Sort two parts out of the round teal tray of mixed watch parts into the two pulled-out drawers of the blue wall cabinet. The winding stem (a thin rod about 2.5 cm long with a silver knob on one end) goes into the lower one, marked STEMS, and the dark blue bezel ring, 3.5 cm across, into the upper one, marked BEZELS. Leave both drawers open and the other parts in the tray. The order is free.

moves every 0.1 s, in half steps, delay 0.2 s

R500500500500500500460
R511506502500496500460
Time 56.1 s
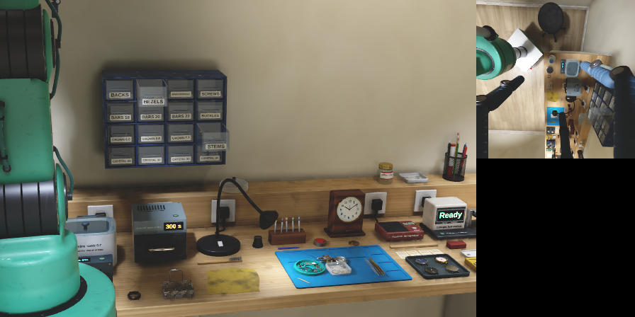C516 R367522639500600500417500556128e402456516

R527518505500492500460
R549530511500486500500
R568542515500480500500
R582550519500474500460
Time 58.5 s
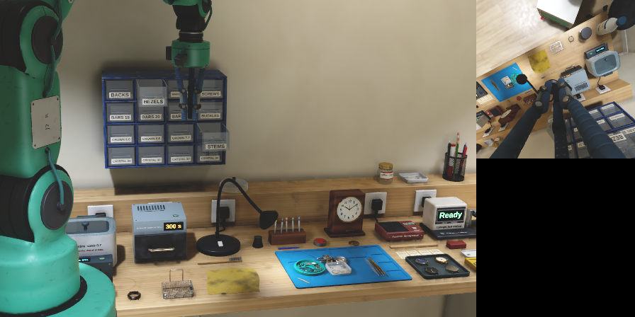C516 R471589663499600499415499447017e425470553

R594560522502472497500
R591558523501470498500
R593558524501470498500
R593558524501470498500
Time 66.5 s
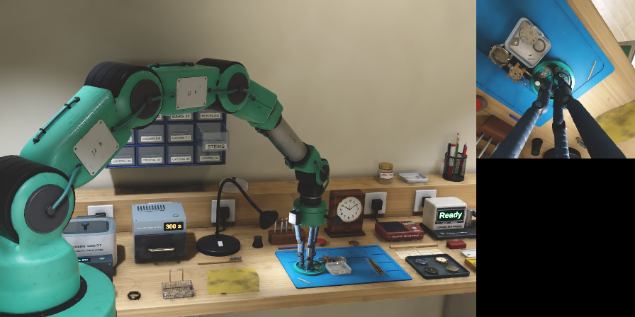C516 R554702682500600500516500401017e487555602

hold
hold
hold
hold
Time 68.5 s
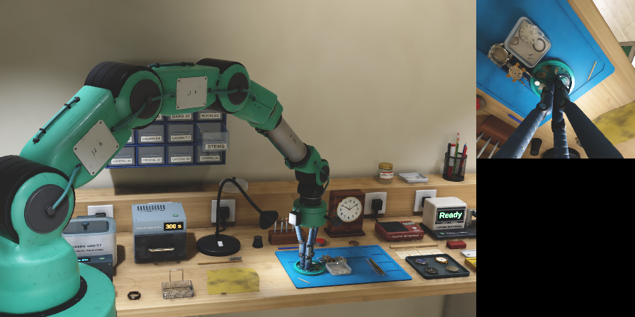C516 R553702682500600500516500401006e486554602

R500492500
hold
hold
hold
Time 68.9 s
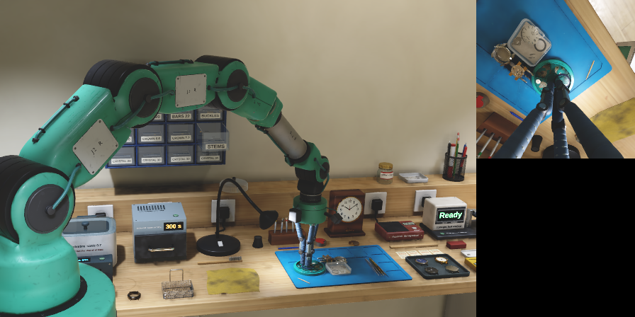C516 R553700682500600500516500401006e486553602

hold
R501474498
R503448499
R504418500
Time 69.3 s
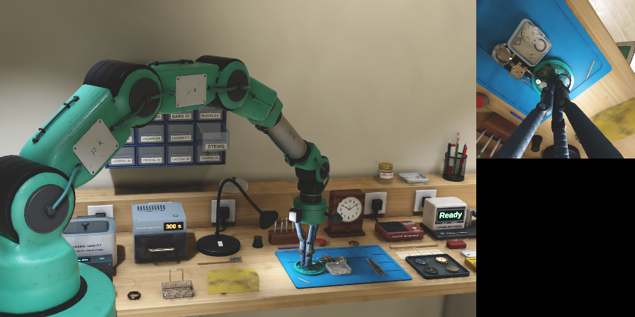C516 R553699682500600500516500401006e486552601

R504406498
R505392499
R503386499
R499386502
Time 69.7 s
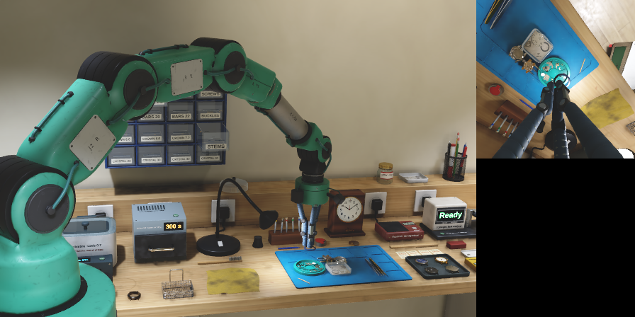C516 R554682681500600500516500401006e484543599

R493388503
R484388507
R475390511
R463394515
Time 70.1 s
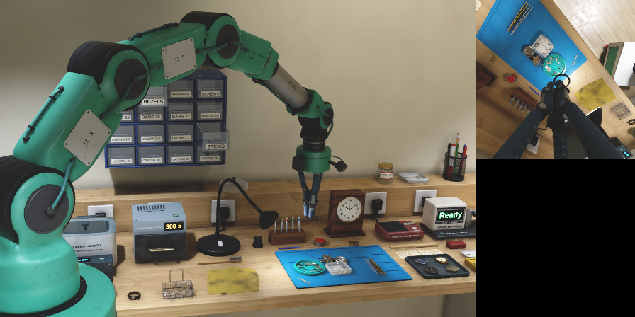C516 R553655682500600501516501401006e479525594

R454398519
R444406522
R436412524
R427420528
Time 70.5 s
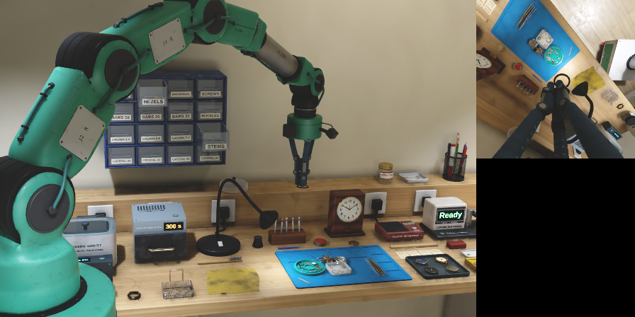C516 R544633686501600501516500401006e471513591

R422426532
R416432534
R414434534
R414434534
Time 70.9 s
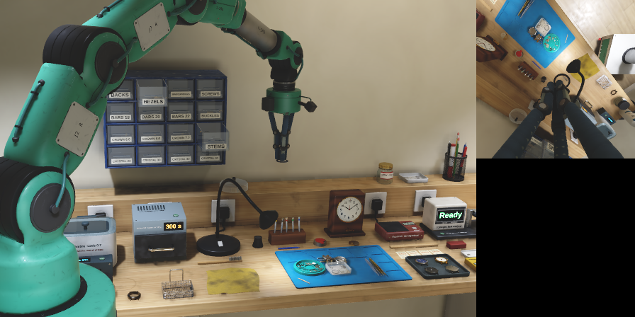C516 R527617693501600500516500401006e460503590

R414436534
R415436533
R414436534
R412434533
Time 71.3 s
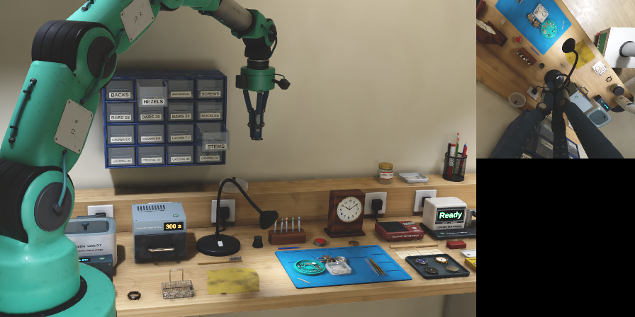C516 R508603700501600500516500401006e450497590

R414436534
R414436534
R414436534
R415436533
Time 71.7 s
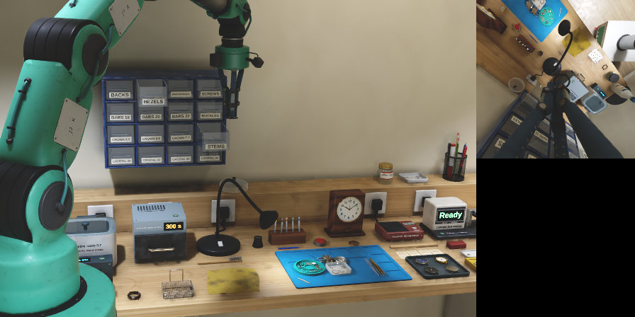C516 R489589707501600500516500401006e441493591

R415436533
R414436534
R414436534
R414436534
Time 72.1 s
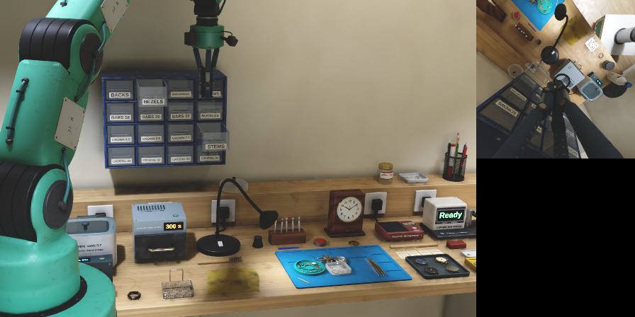C516 R471575714501600500516500401006e432491593

R414436534
R412440533
R409448534
R410482532
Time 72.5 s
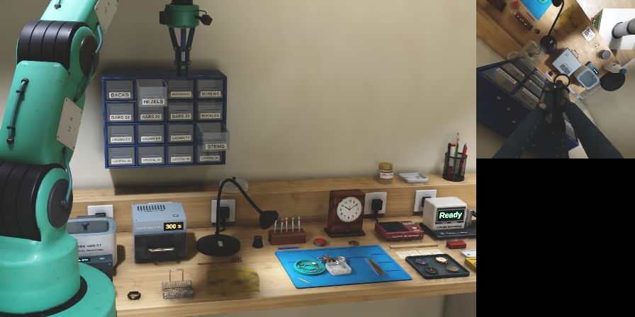C516 R452562722501600500516500401006e425491597

R417524529
R442568519
R468594506
R488596500
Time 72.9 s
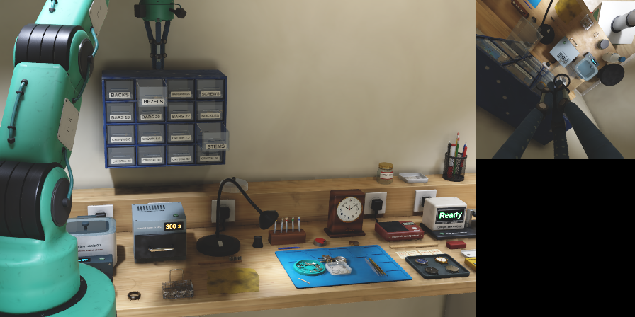C516 R434565728501600500516500401006e418494601

R493582500
R494560499
R498540496
R499522497
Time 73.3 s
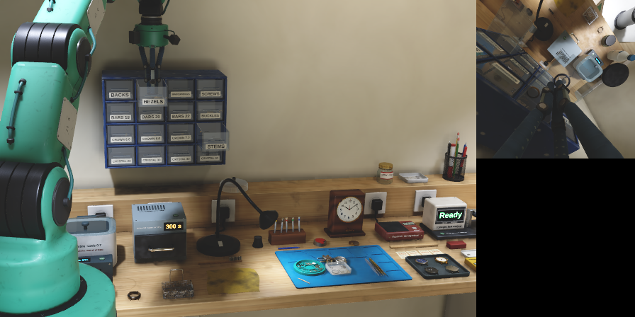C516 R432582728500600500516500401006e417496602

R498512499500500500509
hold
hold
hold
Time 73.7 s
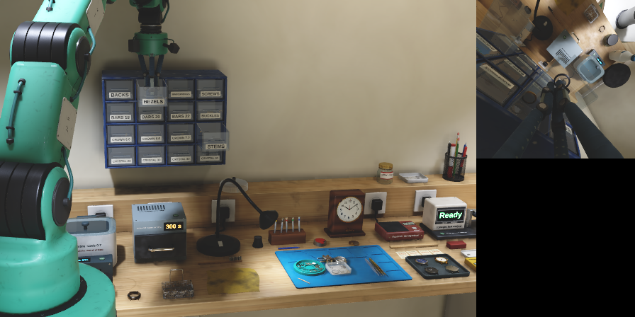C516 R432586728500600500516500401006e417496602

hold
hold
hold
hold
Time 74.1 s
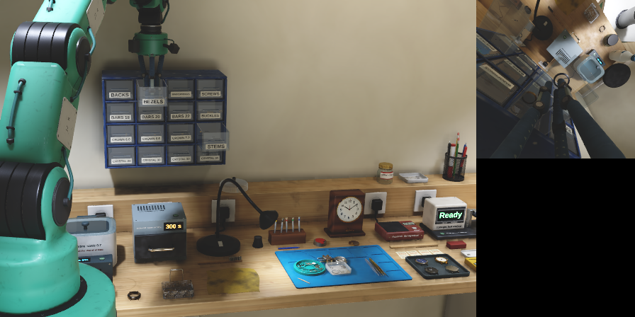C516 R432586728500600500516500401015e417496602

R502478501
R504454500
R505428499
R507414500
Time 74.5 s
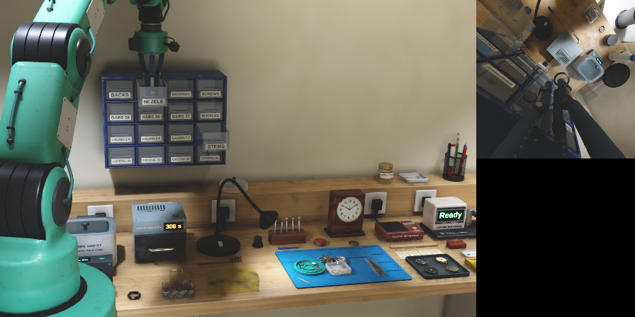C516 R433582728500600500516500401015e417496602

R514402499
R529402494
R556430480501500505500
R580472469504500509500
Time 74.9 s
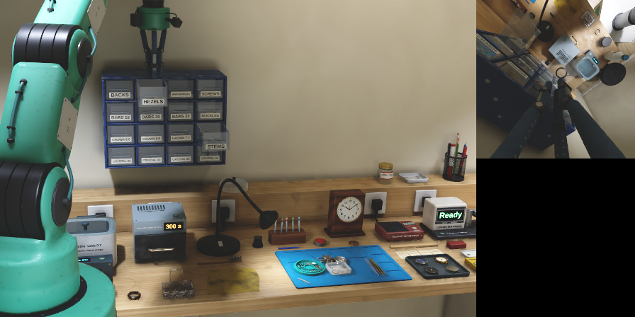C516 R436562727500600500516500401015e418494601

R592516464504500509500
R588542462504500509500
R585560465502500508500
R587560464502500508500
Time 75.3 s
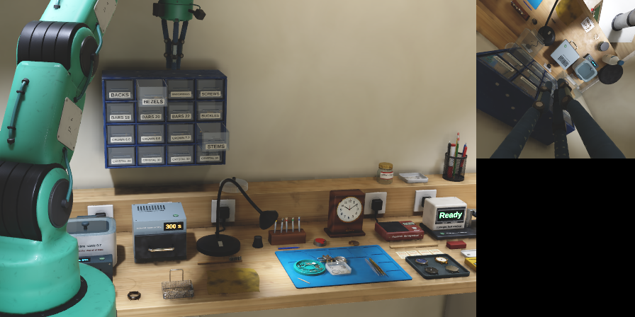C516 R454563720493600503516504401015e428490594

R586560463502500508500
R583560464505500508500
R583560464505500508500
R585560465503500507500
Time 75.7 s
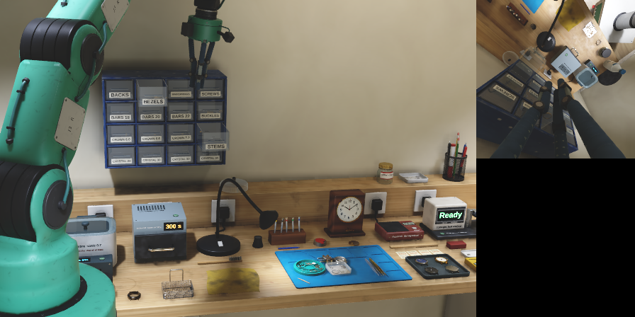C516 R472576713486599505516507402015e437490590

R585562465502500508500
R583562464502500508500
R586560463503500507500
R585560465503500507500
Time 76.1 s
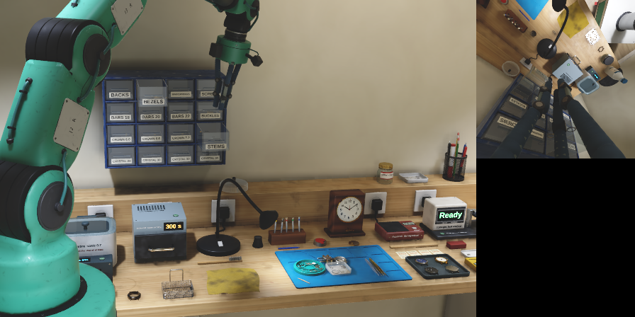C516 R491589705480598507516511402015e448493588

R583560464503500507500
R583560464505500508500
R585560465505500508500
R585560465502502508500
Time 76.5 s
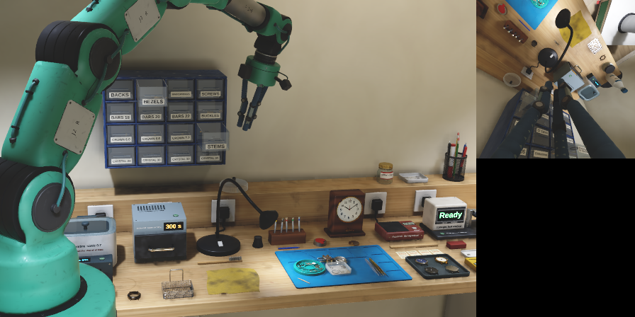C516 R509603697474596510515514402015e460499587

R585562465502502508500
R583562464503500507500
R581564463503500507500
R576568467505500508500
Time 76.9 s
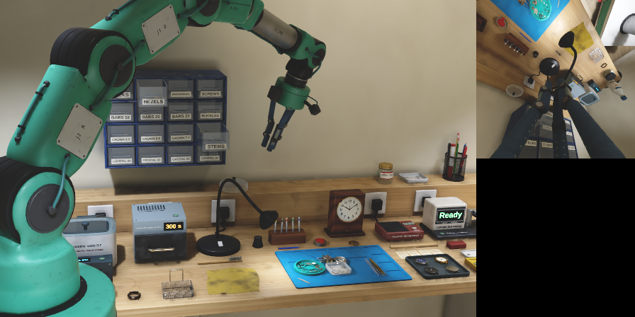C516 R527616690468594512514517402015e473508587

R573576469504500509500
R567582470504500509500
R555590475503500507500
R544596478502500504500
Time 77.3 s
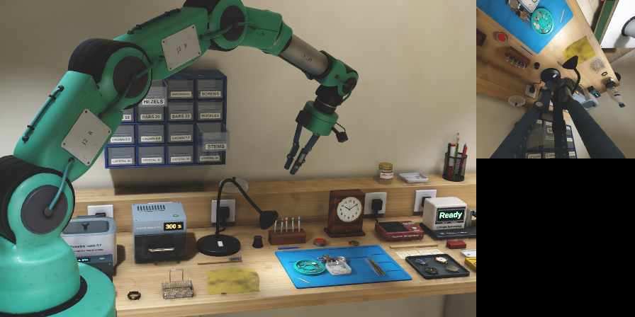C516 R543632683461591514512521403015e487522587

R532600482
R524606487
R512608491
R502610492
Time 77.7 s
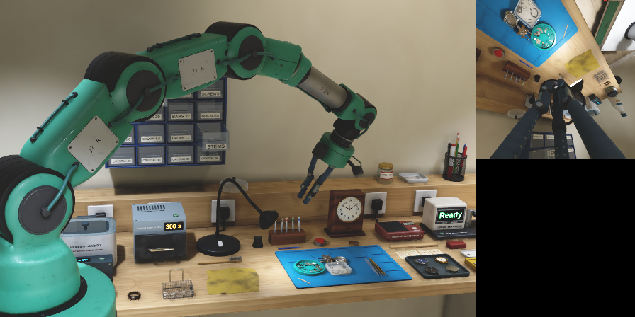C516 R551654679458590515512522403015e495536588

R498610496
R491608499
R488598500
R488586500
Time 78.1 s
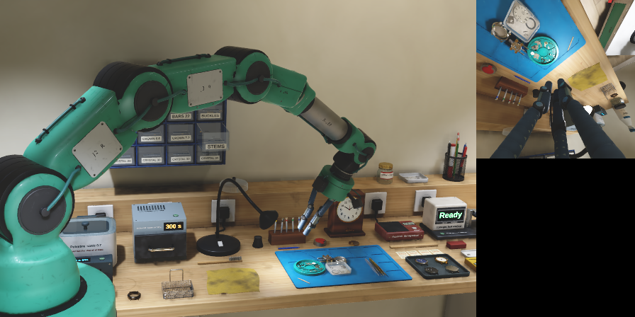C516 R550678678459590515512522403015e499550591

R493564500
R496544500
R497520501
R498506499
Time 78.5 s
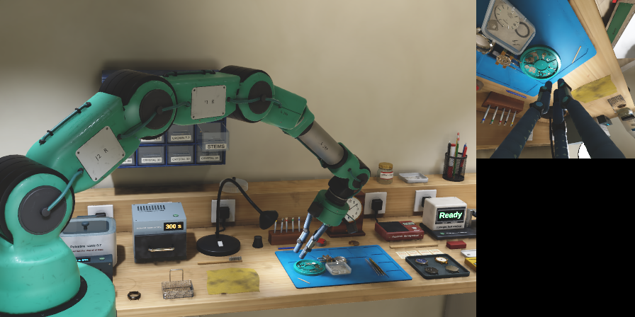C516 R549693678459590515512522403015e500558593

R500500500
hold
hold
hold
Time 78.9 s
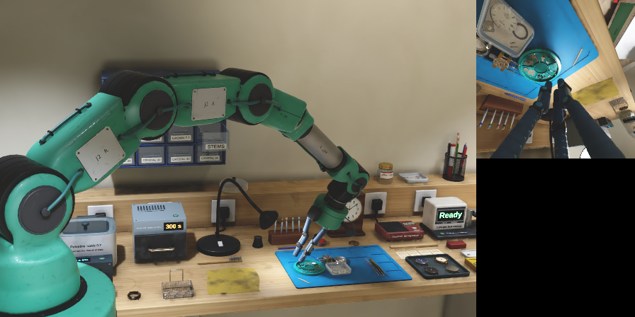C516 R549694678459590515512522403015e500559593

R500510496
R501520494
R501524494
R500520496
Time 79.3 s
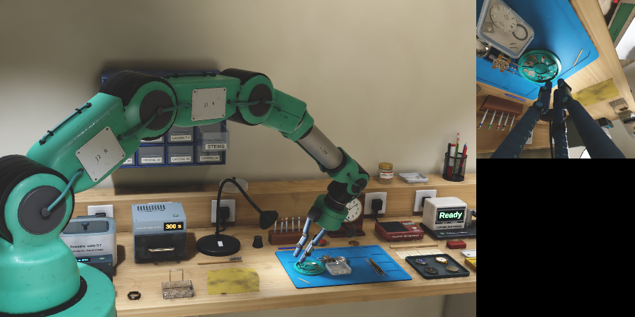C516 R549696677459590515512522403015e500560593

R499514497
R500510500
hold
hold
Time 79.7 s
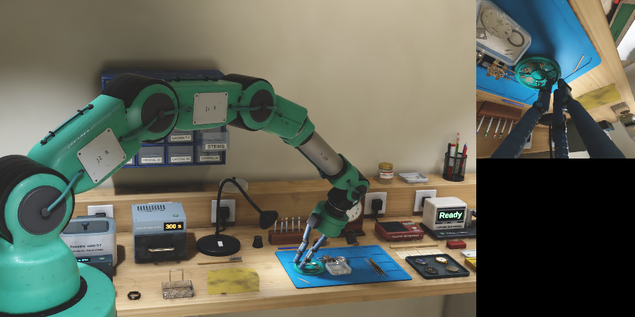C516 R549700677459590515512522403015e501562593

R500498500502500501485
hold
hold
hold
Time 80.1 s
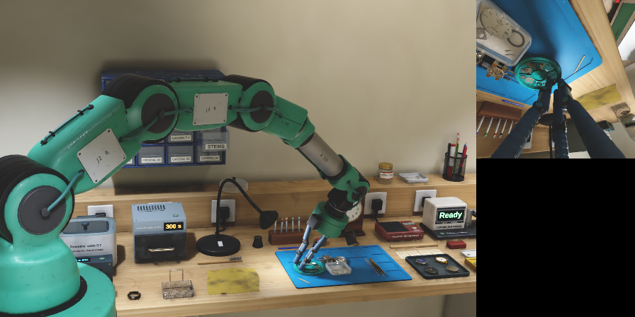C516 R549700677459590516512523403015e501563593

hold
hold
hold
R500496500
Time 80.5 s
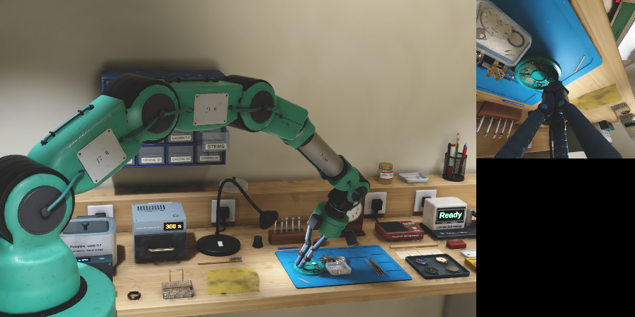C516 R549700677459590516512523403002e501563593

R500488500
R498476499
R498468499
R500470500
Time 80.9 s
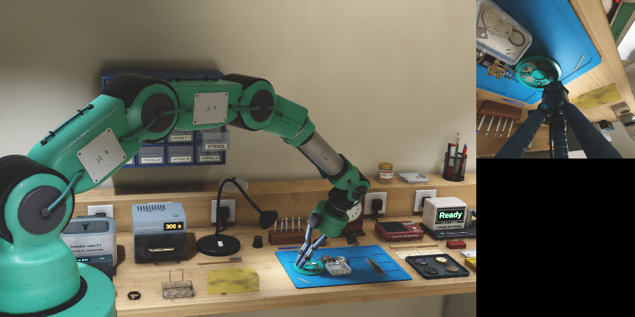C516 R549697677459590516512523403003e501561593

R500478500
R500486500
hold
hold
